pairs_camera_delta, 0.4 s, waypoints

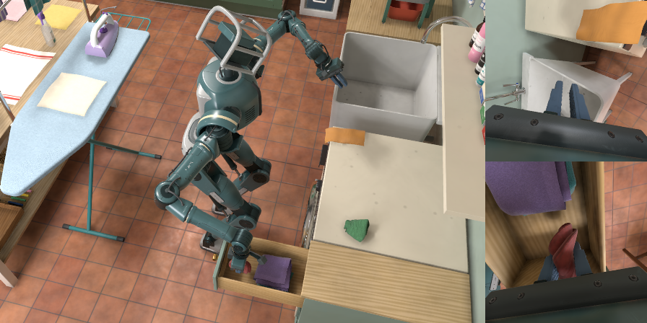R -11 396 1789, -5 61 79, -23 77 -60, 23. L 437 -338 2076, 67 60 45, -70 28 66, 14. Base. Camera 2458, 0 -61 -79

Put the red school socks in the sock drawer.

R: position x=-2 y=+22 z=+30 rotation rx=-0.1 ry=+0.1 rz=-0.1 grip=-1 | L: position x=+0 y=+0 z=+0 | base forward=+0 left=+0 turn_left=+0.0
